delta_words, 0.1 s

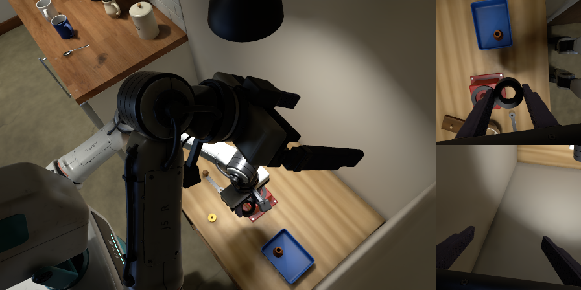R 107 392 258, 74 62 26, -46 18 87, 128. L -6 890 319, 0 100 0, -78 0 -63, 54. Base. Camera 1092, -9 85 51, 99 10 0

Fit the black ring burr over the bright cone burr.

R right 0 L right 13 up 20 away 42 tipaway 0 close 10 B500500500
